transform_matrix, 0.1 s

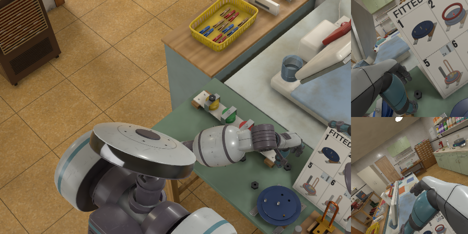R 619 -285 1386, 43 77 -47, 87 -50 -2, 119, tips 21 -14 152, 30 130 154, 6 130 155. L 679 -76 867, -1 -5 -100, -99 15 0, 64, tips 22 -18 153, 33 -103 155, 9 -102 154. Camera -258 -520 2547, 39 44 -81, 68 -73 -6
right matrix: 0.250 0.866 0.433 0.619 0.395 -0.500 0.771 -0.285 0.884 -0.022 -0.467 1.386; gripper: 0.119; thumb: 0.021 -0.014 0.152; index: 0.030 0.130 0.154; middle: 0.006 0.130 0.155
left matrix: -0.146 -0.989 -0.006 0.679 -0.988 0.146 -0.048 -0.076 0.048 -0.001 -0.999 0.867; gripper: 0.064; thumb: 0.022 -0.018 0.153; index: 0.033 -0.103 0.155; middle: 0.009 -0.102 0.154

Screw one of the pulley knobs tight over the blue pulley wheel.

right matrix: 0.250 0.866 0.433 0.618 0.394 -0.500 0.771 -0.284 0.884 -0.022 -0.466 1.386
left matrix: -0.155 -0.988 0.002 0.679 -0.988 0.155 -0.010 -0.086 0.009 -0.003 -1.000 0.858; gripper: 0.049; thumb: 0.022 -0.024 0.153; index: 0.033 -0.093 0.155; middle: 0.009 -0.091 0.154
